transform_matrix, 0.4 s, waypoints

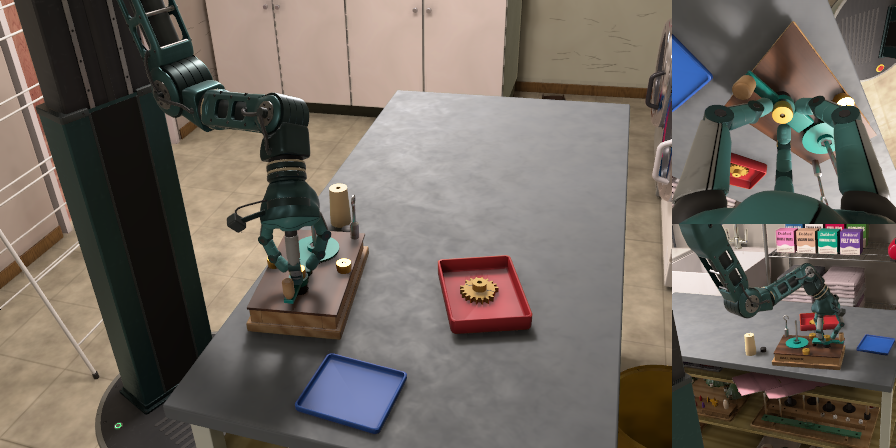R 520 -55 94, -1 0 -100, -72 70 1, 32, tips 0 -24 152, 21 12 152, -21 12 152. Base. Camera 1246 -664 747, -61 59 -52, 73 68 -7
matrix: -0.699 -0.715 -0.008 0.520 -0.715 0.699 0.005 -0.055 0.003 0.009 -1.000 0.094; gripper: 0.032; thumb: 0.000 -0.024 0.152; index: 0.021 0.012 0.152; middle: -0.021 0.012 0.152
base: 0.000 0.000 0.000

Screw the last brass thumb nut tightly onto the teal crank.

matrix: -0.271 -0.963 0.001 0.521 -0.963 0.271 0.002 -0.056 -0.002 -0.001 -1.000 0.093; gripper: 0.033; middle: -0.022 0.012 0.152
